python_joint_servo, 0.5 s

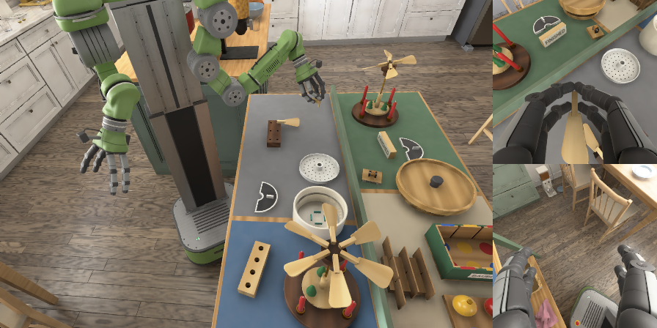R joints -8 -66 96 95 96 132 -86, 390 -299 276, 31 -53 -79, -86 -50 0, 126, tips 18 -74 147, 18 74 147, -18 74 147, -18 -74 147. L joints 89 -28 50 103 86 -133 86, 228 540 179, 58 21 -79, 36 -93 1, 0, tips 18 5 146, 18 -8 146, -18 -11 147, -18 11 147. Torso joints 801. Base. Camera 1050 -98 839, -66 23 -71, 41 91 -8
right.servo_j([-0.133, -1.152, 1.675, 1.649, 1.675, 2.298, -1.502])
right.gripper.move(0.126)
right.move_thumb(0.018, -0.074, 0.147)
right.move_index(0.018, 0.074, 0.147)
right.move_middle(-0.018, 0.074, 0.147)
right.move_ring(-0.018, -0.074, 0.147)
left.servo_j([1.560, -0.495, 0.869, 1.795, 1.493, -2.321, 1.510])
left.gripper.move(0.000)
left.move_thumb(0.018, 0.005, 0.146)
left.move_index(0.018, -0.008, 0.146)
left.move_middle(-0.018, -0.011, 0.147)
left.move_ring(-0.018, 0.011, 0.147)
torso.move(0.801)
base.move(0.000, 0.000, 0.000)

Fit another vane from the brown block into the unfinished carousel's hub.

right.servo_j([-0.133, -1.151, 1.676, 1.647, 1.674, 2.298, -1.502])
left.servo_j([1.559, -0.494, 0.869, 1.795, 1.492, -2.320, 1.509])
left.move_thumb(0.018, 0.003, 0.145)
left.move_index(0.018, -0.004, 0.144)
left.move_middle(-0.018, -0.004, 0.145)
left.move_ring(-0.018, 0.005, 0.145)
base.move(-0.008, 0.009, -0.035)
